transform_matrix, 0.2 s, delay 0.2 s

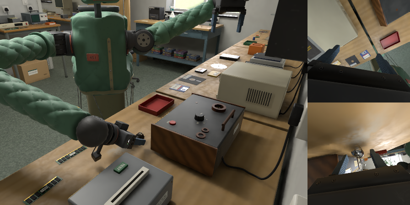R 748 123 888, -54 61 -57, -75 -66 0, 66. L 474 561 1218, 0 0 -100, 0 -100 0, 110. Camera 1396 63 1365, -87 17 -46, 18 98 2
right matrix: 0.382 -0.747 -0.544 0.748 -0.429 -0.665 0.612 0.123 -0.819 0.000 -0.574 0.888; gripper: 0.066
left matrix: 1.000 0.001 -0.003 0.474 0.001 -1.000 -0.002 0.561 -0.003 0.002 -1.000 1.218; gripper: 0.110

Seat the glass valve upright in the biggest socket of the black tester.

right matrix: 0.382 -0.747 -0.544 0.747 -0.430 -0.665 0.611 0.124 -0.818 0.000 -0.575 0.881
left matrix: 1.000 0.000 -0.001 0.473 0.000 -1.000 -0.001 0.561 -0.001 0.001 -1.000 1.218
